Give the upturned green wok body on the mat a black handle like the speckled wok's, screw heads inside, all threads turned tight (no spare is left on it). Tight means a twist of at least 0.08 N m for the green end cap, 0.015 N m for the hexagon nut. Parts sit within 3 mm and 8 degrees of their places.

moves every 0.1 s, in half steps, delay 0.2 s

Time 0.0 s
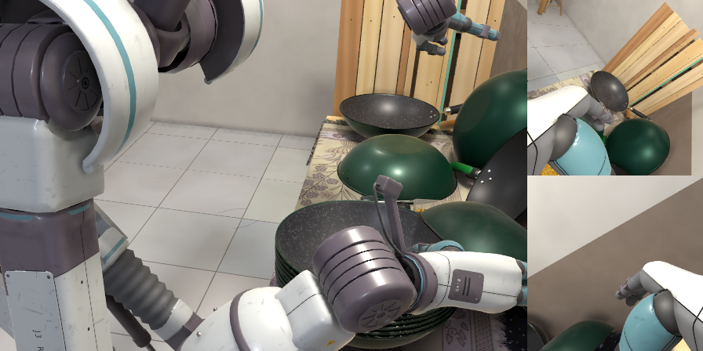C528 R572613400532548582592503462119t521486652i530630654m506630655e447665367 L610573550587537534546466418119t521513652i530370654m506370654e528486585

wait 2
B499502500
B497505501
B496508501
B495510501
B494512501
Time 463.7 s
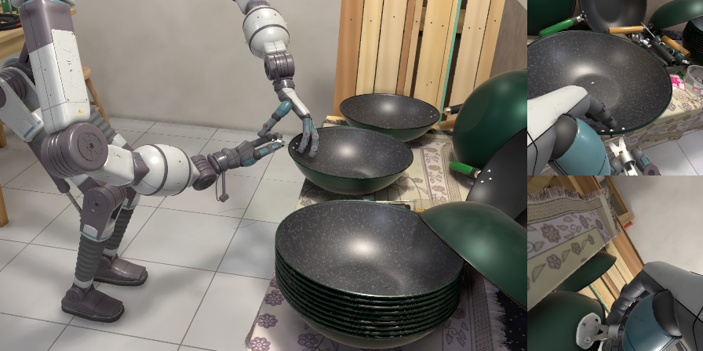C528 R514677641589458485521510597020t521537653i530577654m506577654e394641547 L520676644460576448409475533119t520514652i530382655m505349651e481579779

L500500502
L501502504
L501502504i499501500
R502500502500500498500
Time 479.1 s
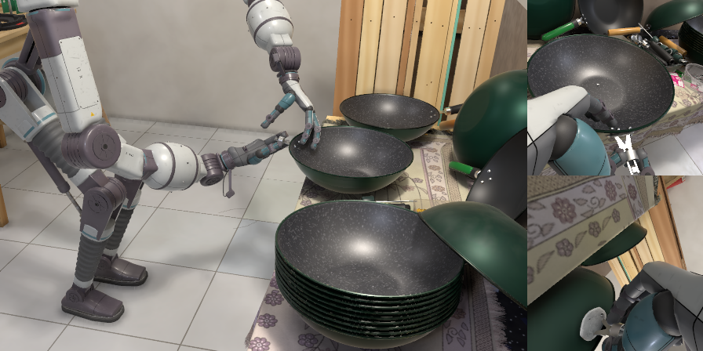C528 R517678646568445451558499581017t522539653i530575654m506577654e393653580 L522673653457576451411475538119t520514652i533382655m505349651e481570783

Li495506501
L494502501i496503500
Li496501499
Li496499499
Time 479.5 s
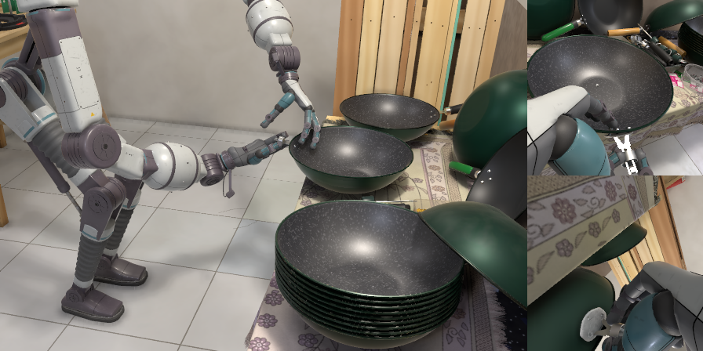C528 R517678646568445451558499581017t522538653i530575654m506577654e393653581 L522673653457576450411475539119t520513652i530382655m505349651e481570783

L496502503i496500499
Li497503500
Li500507501
L498504502i502509502
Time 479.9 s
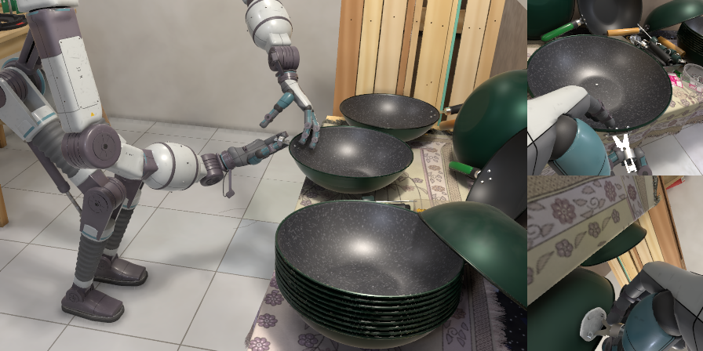C528 R517678646568445451558499581017t522539653i530575654m506577654e393653580 L521673653457576450411475539119t520514652i528378653m505349651e481570784

Li504509502
Li504508502
Li502509501
R502498500 Li499509501
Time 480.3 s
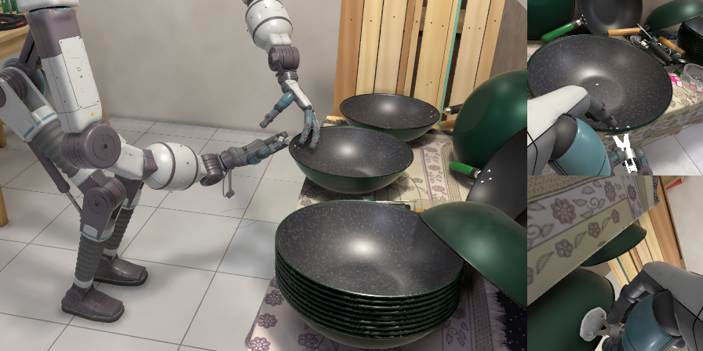C528 R517678646568445451558499581017t522539653i530575654m506577654e393653580 L521673654457576450411475538119t520514652i533382655m505349651e481570784

R502498502 Li495508501
Li495506501
R504500499502500500500 Li496504501
Li496503500
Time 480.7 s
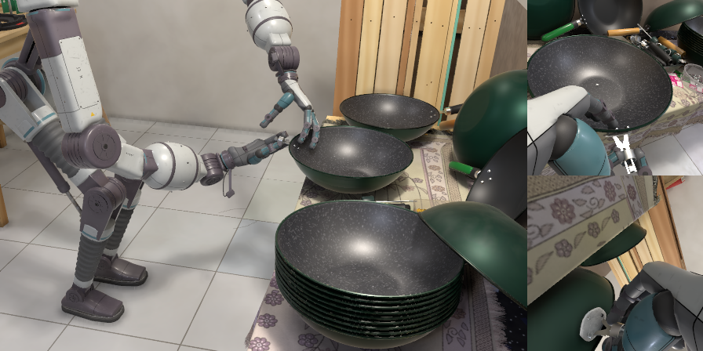C528 R517678647568445451558499581017t522539653i530575654m506577654e393653581 L521672653457576450411475539119t520513652i531384655m505349651e481570784

Li496502500
Li496501499
hold
hold
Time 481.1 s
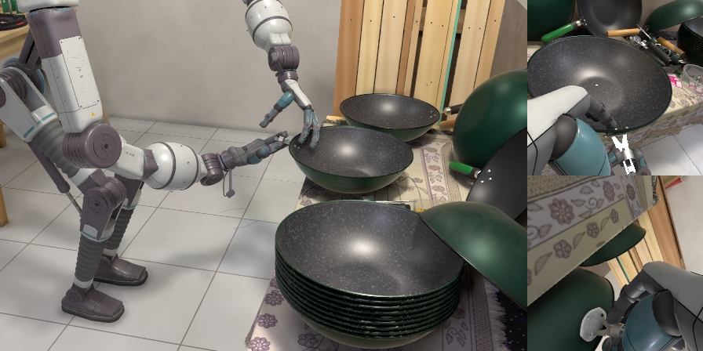C528 R517678647568445451558499582017t522539653i530575654m506577654e394653581 L521672653457576450411475539119t520513652i529382655m505349651e481570784

L500504502i499503501
L502504502i500505501
L503506504i502505502
L503506504i502505502
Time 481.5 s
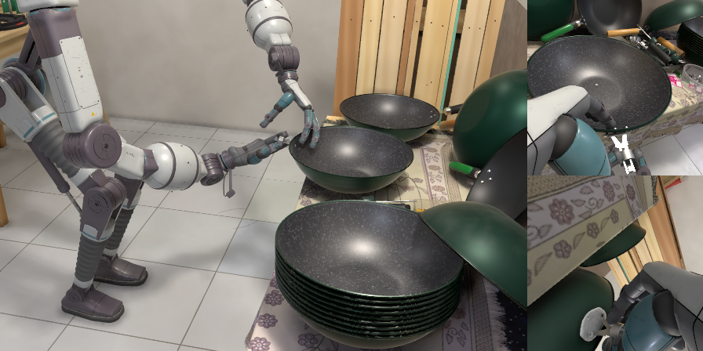C528 R517678647568445451558499582017t522539653i530575654m506577654e394653581 L521673653457576450411475539119t520514652i529381654m505349651e481570783

L503506504
R502500500 L503504504
L503504504i497500499
L503506504i496496498
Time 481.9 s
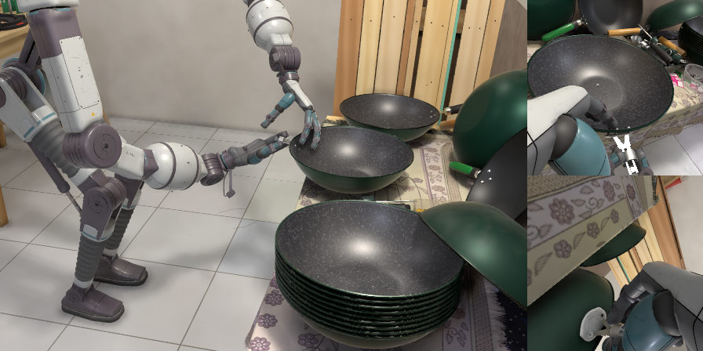C528 R518678647568445451558499582017t522539653i530575654m506577654e394653581 L522673654457576450411475539119t520514652i532383656m505349651e481570783

Li496496498
Li496497498
Rt499515495m501492496 Li497502500
Li499506501
